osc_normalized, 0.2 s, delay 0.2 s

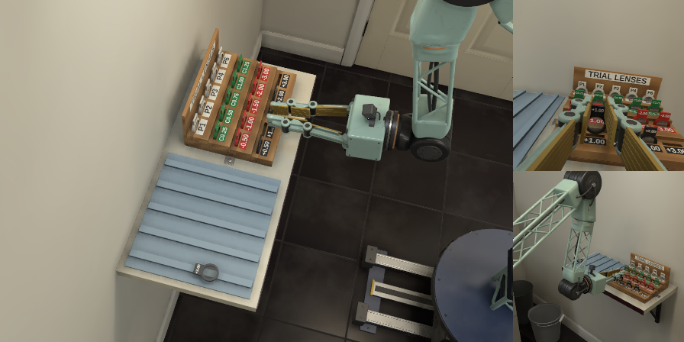R 849 6 87, 99 0 -16, -1 -100 -1, 22. Base. Camera 784 750 1146, 7 -48 -87, -97 -24 6

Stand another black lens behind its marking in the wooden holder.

[0.005, 0.002, -0.004, 0.000, -0.009, 0.001, 0.86, 0.000, 0.000, 0.000]
